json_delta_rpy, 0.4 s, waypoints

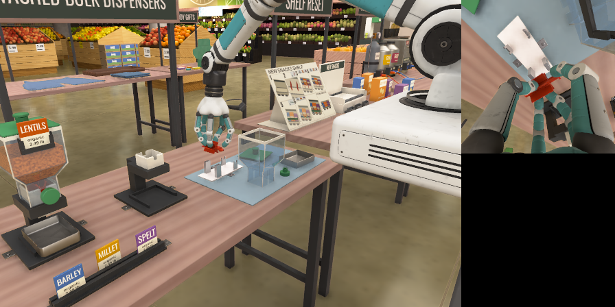R 706 -6 124, -1 11 -99, -6 99 11, 21, tips 0 -13 146, 44 -14 147, 12 18 148, -11 18 148, -44 -14 147. Base. Camera -86 694 480, 66 -66 -36, -71 -71 -1

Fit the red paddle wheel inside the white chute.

{"arm": {"position": {"x": -0.7, "y": 150.0, "z": 59.8}, "rotation": {"roll": -3.8, "pitch": 0.1, "yaw": 0.0}, "grip": 0.04, "thumb": {"thumb_x": 0.0, "thumb_y": 13.6, "thumb_z": -7.5}, "index": {"index_x": 0.5, "index_y": 0.4, "index_z": 0.4}, "middle": {"middle_x": -1.4, "middle_y": -11.6, "middle_z": -4.4}, "ring": {"ring_x": 2.0, "ring_y": -10.3, "ring_z": -4.1}, "little": {"little_x": 0.1, "little_y": 0.2, "little_z": 0.4}}}
